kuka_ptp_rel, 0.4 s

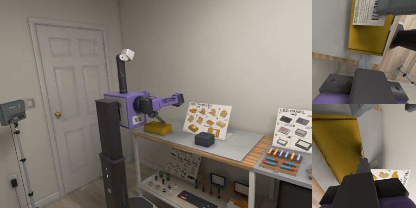R joints 92 15 75 122 -108 -109 53, 440 44 164, 74 8 -66, 66 7 75, 0. L joints 84 58 94 118 -59 -100 6, 446 174 159, 1 -14 -99, -99 -10 0, 0. Torso joints 805. Base. Camera -785 -1272 655, 66 72 -20, 72 -69 -6

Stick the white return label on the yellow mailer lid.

R: PTP_REL {A1 -3.32, A2 -1.37, A3 -4.48, A4 0.59, A5 -4.49, A6 -1.02, A7 4.68}
R: GRIP(0.0)
L: PTP_REL {A1 -0.77, A2 -10.95, A3 -1.29, A4 -6.85, A5 -2.98, A6 1.45, A7 3.47}
